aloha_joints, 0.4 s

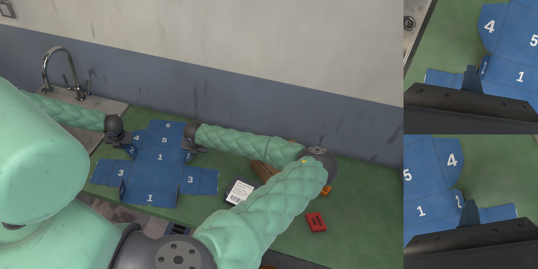R joints 77 33 -105 98 57 -62 69, 805 -80 66, 33 5 -94, 13 -99 -1, 0. L joints 83 48 -114 108 53 -61 88, 744 249 65, 32 7 -94, 23 -97 0, 0. Torso joints 865. Base. Camera -113 -320 1111, 70 16 -70, 27 -96 4
[1.442, 0.842, -1.989, 1.891, 0.926, -1.068, 1.538, 0.00, 1.348, 0.580, -1.827, 1.708, 0.986, -1.081, 1.201, 0.00, 0.865, 0.000, 0.000, 0.000]

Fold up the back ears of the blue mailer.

[1.432, 0.789, -1.915, 1.753, 1.391, -1.013, 1.223, 0.00, 1.338, 0.501, -1.757, 1.560, 1.408, -1.136, 0.924, 0.00, 0.865, 0.000, 0.000, 0.000]
